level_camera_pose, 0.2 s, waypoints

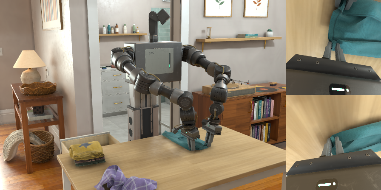R 261 628 1555, 16 98 16, -47 -7 88, 14. L 359 628 1608, -22 98 -4, -46 -7 89, 14. Base. Camera 1445, 0 21 98, 100 1 0
R565657639516598516453493588014 L590657652478598496454493589014 B500500500

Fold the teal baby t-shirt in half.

R565658640516598516453493588010 L589658653478598496454493589009
